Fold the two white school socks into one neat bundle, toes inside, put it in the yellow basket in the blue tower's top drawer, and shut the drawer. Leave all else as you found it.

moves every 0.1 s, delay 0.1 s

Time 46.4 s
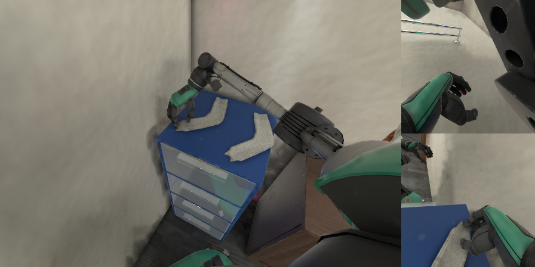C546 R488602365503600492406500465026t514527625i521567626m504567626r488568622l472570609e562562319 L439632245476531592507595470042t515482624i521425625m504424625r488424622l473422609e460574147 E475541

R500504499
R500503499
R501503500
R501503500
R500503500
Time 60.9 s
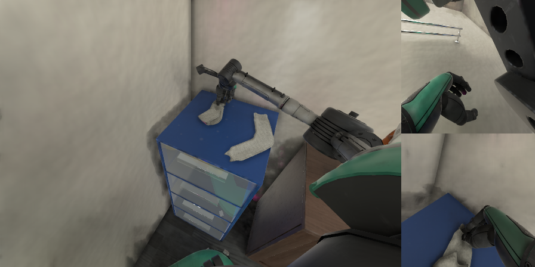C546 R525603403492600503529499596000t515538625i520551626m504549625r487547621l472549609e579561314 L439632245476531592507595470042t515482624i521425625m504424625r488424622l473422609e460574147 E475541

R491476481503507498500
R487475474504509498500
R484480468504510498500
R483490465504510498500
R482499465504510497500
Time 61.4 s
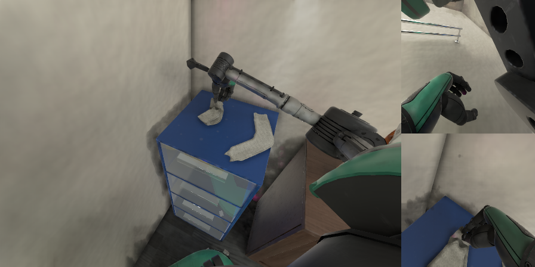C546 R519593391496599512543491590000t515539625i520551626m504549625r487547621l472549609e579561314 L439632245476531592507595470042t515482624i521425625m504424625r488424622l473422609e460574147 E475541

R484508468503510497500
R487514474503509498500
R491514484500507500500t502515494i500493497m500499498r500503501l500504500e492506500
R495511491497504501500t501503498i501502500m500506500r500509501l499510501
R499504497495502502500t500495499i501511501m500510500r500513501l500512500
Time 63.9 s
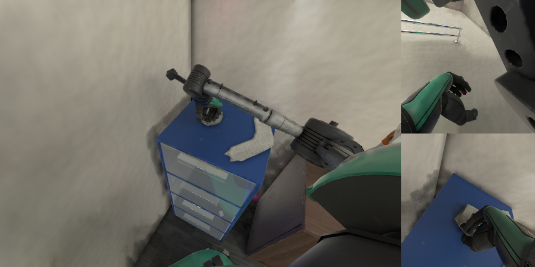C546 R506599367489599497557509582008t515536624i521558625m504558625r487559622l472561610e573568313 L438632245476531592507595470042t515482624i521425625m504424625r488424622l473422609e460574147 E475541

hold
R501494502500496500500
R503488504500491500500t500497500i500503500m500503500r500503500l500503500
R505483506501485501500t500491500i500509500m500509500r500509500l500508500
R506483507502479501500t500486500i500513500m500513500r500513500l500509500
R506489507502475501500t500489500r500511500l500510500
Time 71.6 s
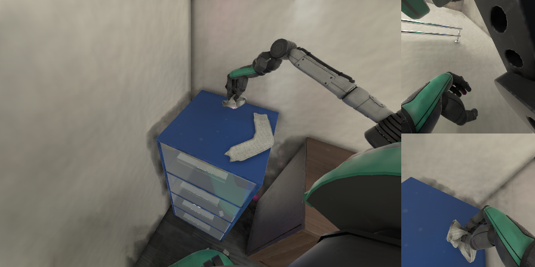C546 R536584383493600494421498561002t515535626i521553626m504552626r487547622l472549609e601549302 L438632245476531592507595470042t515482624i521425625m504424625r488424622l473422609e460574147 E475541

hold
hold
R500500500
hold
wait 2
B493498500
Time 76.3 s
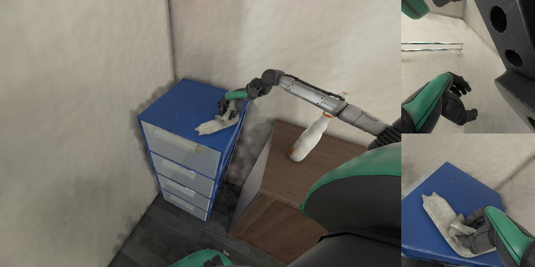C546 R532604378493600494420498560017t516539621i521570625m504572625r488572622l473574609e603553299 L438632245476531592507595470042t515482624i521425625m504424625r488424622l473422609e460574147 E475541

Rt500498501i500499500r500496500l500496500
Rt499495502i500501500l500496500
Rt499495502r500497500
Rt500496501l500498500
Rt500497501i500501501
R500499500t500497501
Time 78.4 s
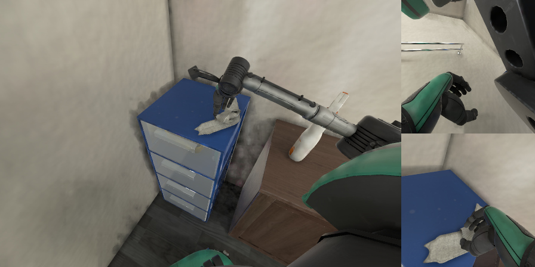C546 R517590369491600504529499596026t515527624i521567625m504568625r488568622l473570609e590561307 L438632245476531592507595470042t515482624i521425625m504424625r488424622l473422609e460574147 E475541

R487502491499529499500
R487503491498526499500
R487503492498523500500e473493516
R487504493499522500500e484462524
R489503494499523500500e486445527
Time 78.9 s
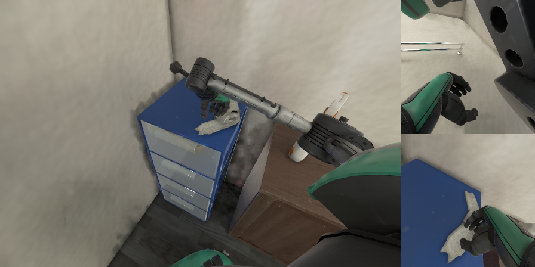C546 R510592365493600507569500572026t515527624i521567625m504568625r488568622l473570609e575559316 L438632245476531592507595470042t515482624i521425625m504424625r488424622l473422609e460574147 E475541

R492503495499524500500e482449522
R494501496499519500500e483465514
R495500497499513500500e487480507
Re493491503
hold
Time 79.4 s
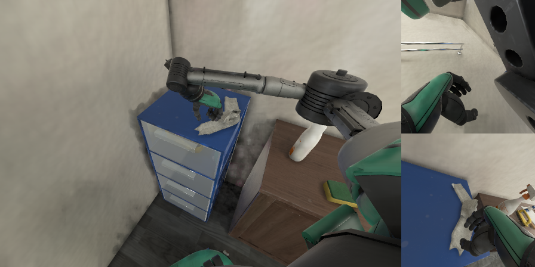C546 R507593363496600508588500548026t515527624i521567625m504568625r488568622l473570609e568543323 L438632245476531592507595470042t515482624i521425625m504424625r488424622l473422609e460574147 E475541

R500500499500500500500
hold
R500500500
R500502500
R500509500500499500500
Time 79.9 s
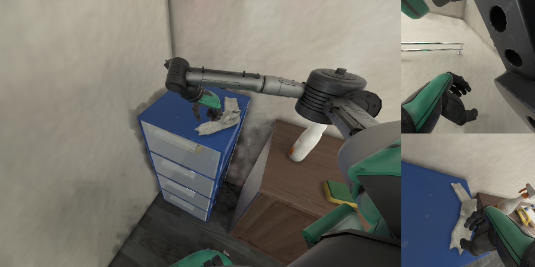C546 R507593363496600508588500548026t515527624i521567625m504568625r488568622l473570609e568543323 L438632245476531592507595470042t515482624i521425625m504424625r488424622l473422609e460574147 E475541

R500517500500498500500
R500518500500498500500
R500516500
R499512500500499500500
R499509500
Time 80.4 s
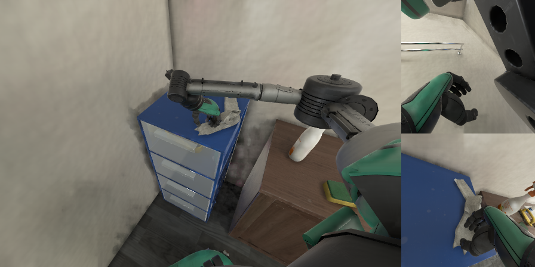C546 R507602363496600507586500551026t515527624i521567625m504568625r488568622l473570609e567546323 L438632245476531592507595470042t515482624i521425625m504424625r488424622l473422609e460574147 E475541

R500506500
R500504500
R500502500
R500502500
R500503500
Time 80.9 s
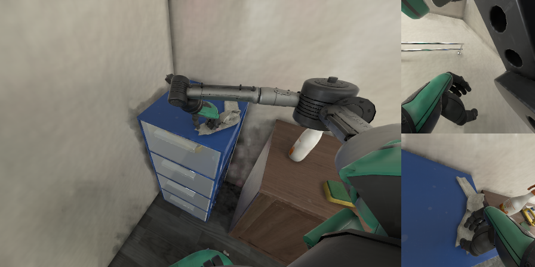C546 R507604363496600507586500551026t515527624i521567625m504568625r488568622l473570609e567547322 L438632245476531592507595470042t515482624i521425625m504424625r488424622l473422609e460574147 E475541

R500503500
R499503500
R499503500t500502500i500497500m500498500r500497500l500497500
R500502500t500504500i500495500m500496500r500495500l500495500
R500502500i500495500l500495500
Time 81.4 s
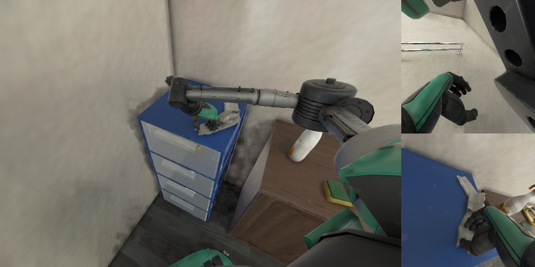C546 R507605363496600508586500551022t515528624i521565625m504566624r488565622l472567609e567548322 L438632245476531592507595470042t515482624i521425625m504424625r488424622l473422609e460574147 E475541

R500503500t500503500i500495500m500497501r500495500l500495500
Rt500503500i500495500m500497501r500495500l500495500
Rt500503500i500495500m500497501r500495500l500495500
Rt500503500i500495500m500497501r500495500l500495500
R500503500t500504500i500495500m500497501r500495500l500495500
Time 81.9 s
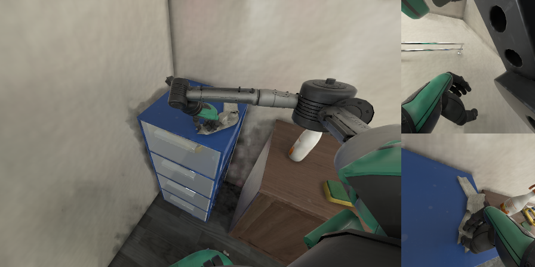C546 R507605363496600508586500551010t515533624i521557626m504559624r488558622l472559609e567548323 L438632245476531592507595470042t515482624i521425625m504424625r488424622l473422609e460574147 E475541

Ri500494500m500497501r500495500l500495500
Rt500504501i500494500m500497501r500495500l500495500
Rt500504500i500494499m500497501r500495500l500495500
Rt500505500i500494499m499496501r500495500l500495500
Rt500507500m499496501r500496500
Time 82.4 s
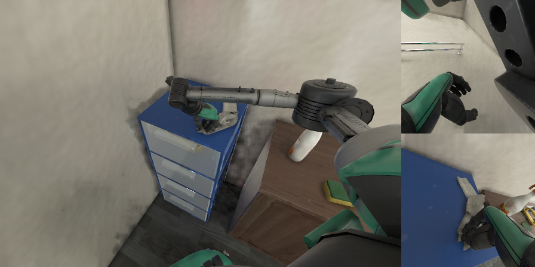C546 R507605363496600508586500551000t515537625i521551626m504553625r488550622l472551609e567548323 L438632245476531592507595470042t515482624i521425625m504424625r488424622l473422609e460574147 E475541

Rm500496501
Rt500502499i500498499m500496500
Rt500510497i499494498m500499500
Rt501517494i499491496m500498498
Rt502524491i498488495m501497498
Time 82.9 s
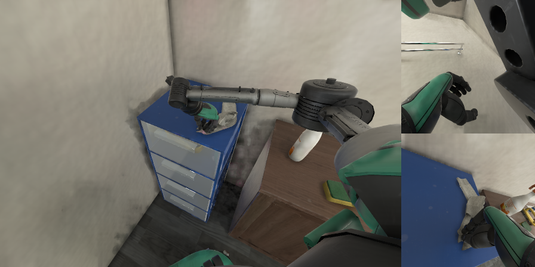C546 R507605363496600508586500551000t515538626i522550626m504549625r488547622l472549609e567548323 L438632245476531592507595470042t515482624i521425625m504424625r488424622l473422609e460574147 E475541

R500503500
hold
hold
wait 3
R503496502500499500500
R506491504500498500500
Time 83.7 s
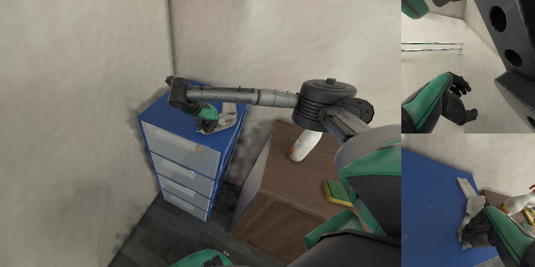C546 R507605363496600507586500551000t515539625i520550626m505549625r488547622l472549609e568548322 L439632245476531592507595470042t515482624i521425625m504424625r488424622l473422609e460574147 E475541

R512482508500497500500
R518476512500495500500
R524476517500494500500
R528482521500494500500
R531490523500494500500
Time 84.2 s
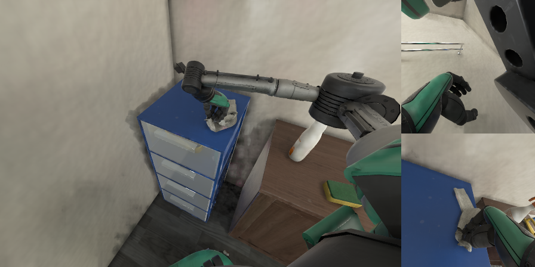C546 R517594371495600507581500559000t515539625i520550626m505550625r488547622l472549609e577542320 L438632245476531592507595470042t515482624i521425625m504424625r488424622l473422609e460574147 E475541

R531498522500494500500
R525504518500494500500e518495492
R519508513501495500500i500488495m500496498e512496494
R511507508501497499500t502515494i500493497m500499499r499503500l500503500
R505504503t501503498i500503500m500506500r499508500l499508501
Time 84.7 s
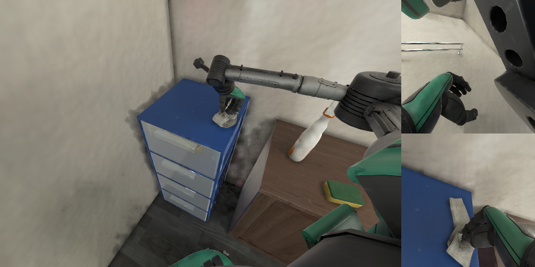C546 R529596379494600506575500566000t515540625i522551626m504550625r488548622l472550609e586541316 L438633245476531592507595470042t515482624i521425625m504424625r488424622l473422609e460574147 E475541

Rt500494499i499510500m500510500r500512500l501510500
R500499500500500501500t500492500i500512500m500510500r501508500l500509500
R498495499498500502500i500508499r500506500l500506499
R496491496497500503500i500502499m500502500l500504500
R491491490497500504500t500499500i500499500r500502500
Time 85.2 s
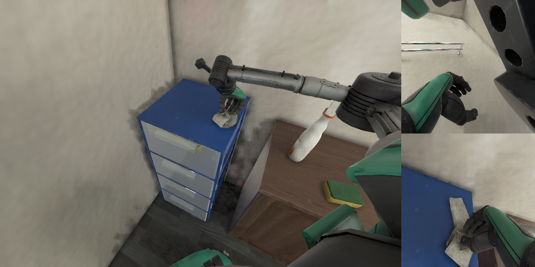C546 R529595378492600504575503566014t515533624i521562625m504561625r487560622l472562609e586540316 L438633245476531592507595470042t515482624i521425625m504424625r488424622l473422609e460574147 E475541

R487494485496500504500t500503500m500498500r500499500l501499500
R488502486497500503500t500502500i500501500m500501500r500497500l500497500
R492509491t501507499i500499500m500499500r500496500l500496500
R501510501t500501500i500498500m500498500r500499500l500499500
R510508511t500503499i500498500m500499500r500498500l500498500
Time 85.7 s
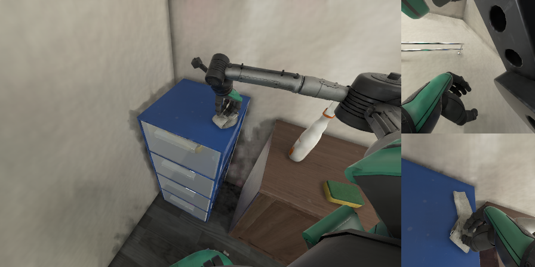C546 R524596374488599501575509566008t515537624i521560625m504560625r487557622l472559609e586541316 L438633245476531592507595470042t515482624i521425625m504424625r488424622l473422609e460574147 E475541

R517504518t501509497i499495498m500498499r500498500l500498500
R519500521t500498500i500499500m500499500r500501500l500502500
R519499521t500500501i500499500r500498500l500498500
R517499519t500504499i500498500m500499500l500498500
R513499515t500497501i500500501m500500501r500502500l500502500
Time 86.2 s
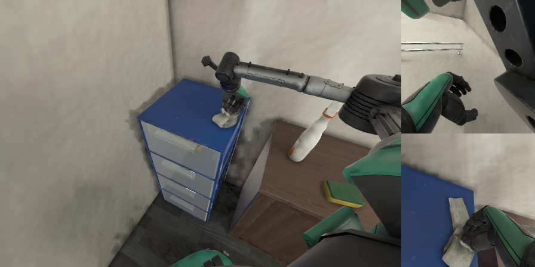C546 R534597384488599500575509566003t515540623i521557625m504558625r487555622l472557609e588541315 L438633245476531592507595470042t515482624i521425625m504424625r488424622l473422609e460574147 E475541

R508499510i500501501
R504500504
hold
Rm500500499
hold
hold
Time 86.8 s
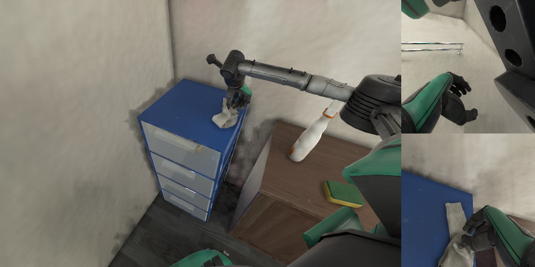C546 R536597386488599501575509566008t515536624i521558626m504559625r487559622l472561609e588541315 L438633245476531592507595470042t515482624i521425625m504424625r488424622l473422609e460574147 E475541

hold
R500494503500498500500
R501488507501496500500t500497500i500503500m500502501r500503500l500502500
R502484512501492499500t500492500i500508500m500508501r500508500l500508500
R502484516501487499500t500491500i500509500m500508500r500508500l500508500e502492500
R502489518502482499500i500506500e505492498
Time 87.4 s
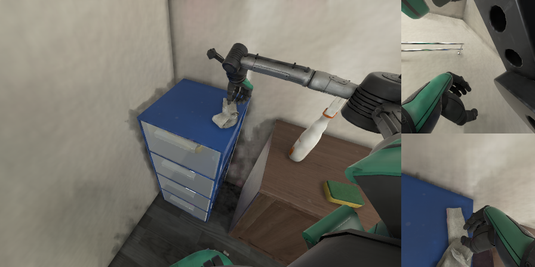C546 R536591391489599500566508575021t515529625i521565626m504565626r487565622l472568609e588539315 L438632245476531592507595470042t515482624i521425625m504424625r488424622l473422609e460574147 E475541

R502495520503479499500
R502500520503477499500r500501500
R502502520503477499500
R503504520503477499500
R503506519503479499500
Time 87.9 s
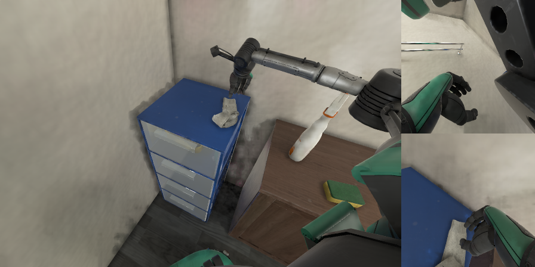C546 R538591402491600500530503595026t515526624i521567626m504567625r487568622l472569609e591538314 L438632245476531592507595470042t515482624i521425625m504424625r488424622l473422609e460574147 E475541

R502505515503484499500
R500504510502489500500
R500502505501495500500
hold
R500500500501500500500
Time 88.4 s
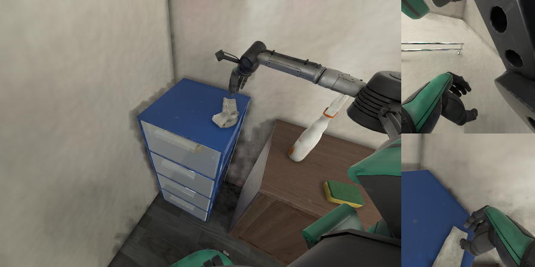C546 R538593407491600501513500599026t515526624i521567626m504567625r487568622l472569609e590539314 L438632245476531592507595470042t515482624i521425625m504424625r488424622l473422609e460574147 E475541

hold
hold
R500501500
R499508499499499500500
R499516498499498500500
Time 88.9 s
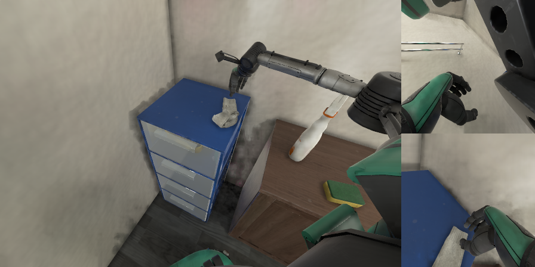C546 R538594407491600501513500599026t515526624i521567626m504567625r487568622l472569609e590539314 L438632245476531592507595470042t515482624i521425625m504424625r488424622l473422609e460574147 E475541

R499518498500498500500
R499516498500498500500
R499512498
R499510498500499500500
R499506499
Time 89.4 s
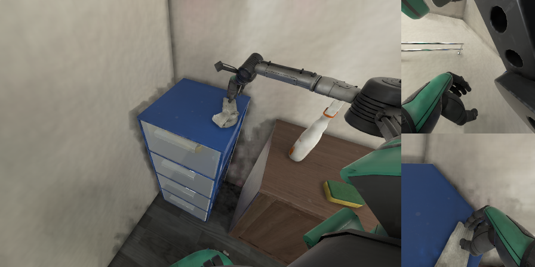C546 R538602406491600501510500600026t515526624i521567626m504567625r487568622l472569609e590542313 L438632245476531592507595470042t515482624i521425625m504424625r488424622l473422609e460574147 E475541

R500504500
R500503500
R500503500
R499503500
R499503500
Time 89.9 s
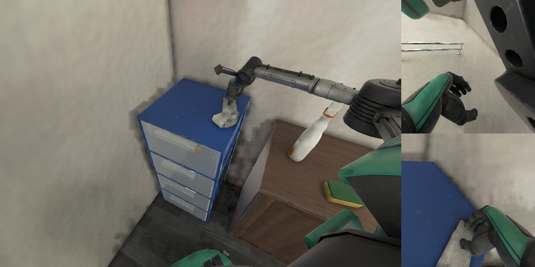C546 R537604406491600501510500600026t515526624i521567626m504567625r487568622l472569609e590542313 L438632245476531592507595470042t515482624i521425625m504424625r488424622l473422609e460574147 E475541

R500503500
R500503500t500503500i500496500m500497500r500496500l500497500
R500503500t500506500i500494500m500495500r500494500l500495500
R500503500i500494500r500494500l501494500
R500503499t500505500i500494500m500496500r500494500l501494500
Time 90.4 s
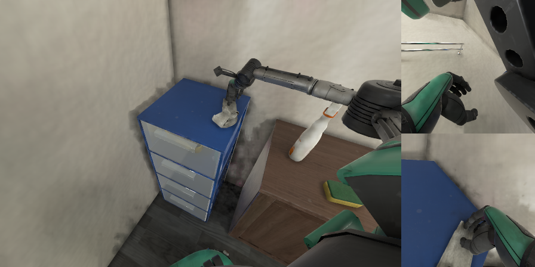C546 R537605406491600501510500600017t515531625i521562626m504562625r487562622l472565609e589543314 L439632245476531592507595470042t515482624i521425625m504424625r488424622l473422609e460574147 E475541

R500504499t500505500i500494500m500496501r500494500l500494500
Rt500505500i500494500m500496501r500494500l500495500
Rt500505500i500493500m500496501r500494500l500495500
Rt500505499i500493499m500495500r500494500l500494500
Rt500505499i500492498m500495500r500494499l500494500
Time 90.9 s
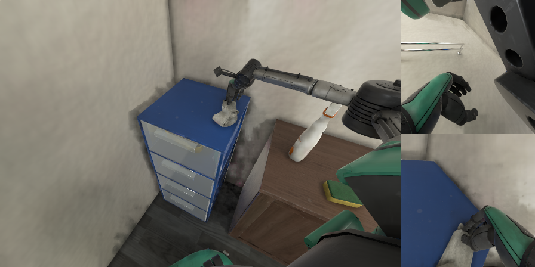C546 R537605406491600501510500600002t515537625i521553626m504555625r487553622l472556609e590543314 L439632245476531592507595470042t515482624i521425625m504424625r488424622l473422609e460574147 E475541

Rt500505500m500496501r500494499l500494500
Rt500502500i500495499m500496501l500495500
Rt500500499m499496501
Rt500506499i499497499m499500500
Rt500514496i499495498m500500499
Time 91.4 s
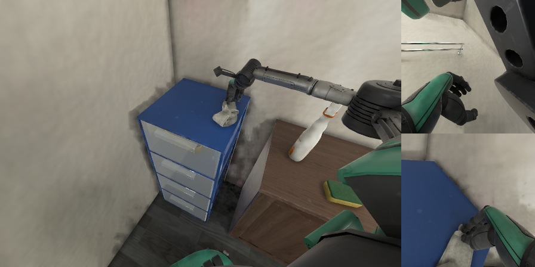C546 R537605406491600501510500600000t515536625i521550626m504548625r487547621l472549610e590543314 L439632245476531592507595470042t515482624i521425625m504424625r488424622l473422609e460574147 E475541

Rt501520493i499492496m501499498
Rt502521492i499489496m501497498
hold
hold
hold
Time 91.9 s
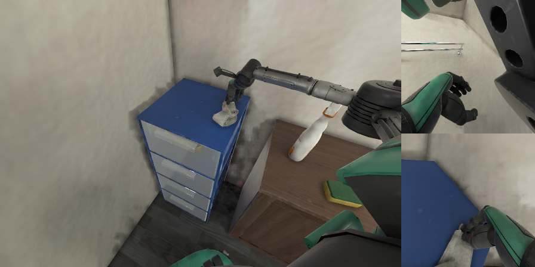C546 R537605406491600501510500600000t515539625i522551626m505550624r487547621l472549610e590543314 L439632245476531592507595470042t515482624i521425625m504424625r488424622l473422609e460574147 E475541

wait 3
R499497498501502499500
R498492494503504499500
R495483489506508498500
R493476482508511497500
R490475476509512496500
